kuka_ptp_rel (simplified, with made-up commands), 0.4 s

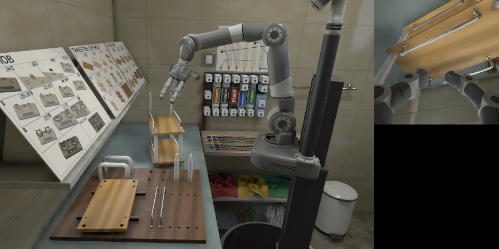R joints -8 6 -6 98 -17 71 -114, 606 24 337, 27 3 -96, -8 100 1, 23, tips 0 -24 176, 30 124 157, 0 22 178, -30 124 157. Torso joints 694. Camera 68 1226 647, 34 -88 -33, -93 -37 3

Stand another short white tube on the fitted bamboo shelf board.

PTP_REL {A1 -5.45, A2 -2.11, A3 4.73, A4 7.55, A5 -0.70, A6 -5.54, A7 7.88}
GRIP(23.0)
SET_ring({ring_x 0.0, ring_y 1.4, ring_z -0.3})
